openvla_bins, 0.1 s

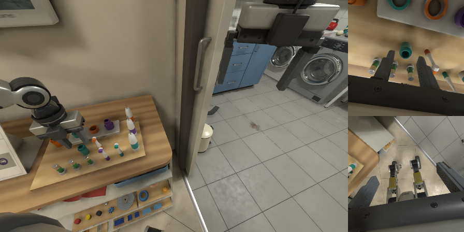R 162 -75 269, 0 71 70, 98 15 -15, 110. L -340 94 449, 0 71 70, 94 -23 24, 43. Base. Camera 1303, 0 -71 -70

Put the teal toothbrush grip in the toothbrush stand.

128 128 128 128 128 128 255 127 134 134 128 128 128 99 128 128 128
